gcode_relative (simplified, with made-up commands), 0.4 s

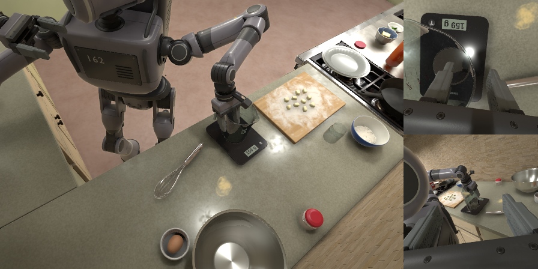R 267 -76 381, 7 99 -7, 99 -8 -12, 94. L 277 473 135, 18 28 -94, 66 -75 -10, 52. Camera 792 380 838, -54 0 -84, -13 99 8

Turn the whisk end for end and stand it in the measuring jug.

T2 G91 G1 X-3.0 Y-4.8 Z15.0 A0.0 B0.0 C0.0 S67.6
